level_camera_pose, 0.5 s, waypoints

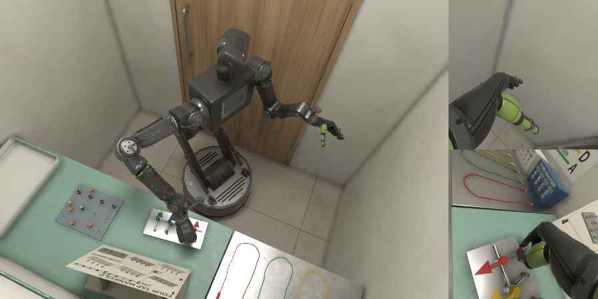R -99 1483 401, 0 100 0, 40 0 -92, 2, tips 14 35 124, 16 58 126, 6 45 62, -10 43 56, -22 41 51. L 578 1359 851, 34 49 -80, -90 -9 -43, 96, tips 15 12 123, 21 -106 124, 4 -106 125, -13 -107 122, -28 -104 102. Base. Camera 1542, 3 86 50, 100 -3 0
R475871350500600500540500408002t500500500i500500500m500500500r500500500l500500500 L644840463534549420410491457096t500500500i500500500m500500500r500500500l500500500 B500500500

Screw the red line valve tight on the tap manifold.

R475871350499600499454499411000t502516494i503482493r499501500
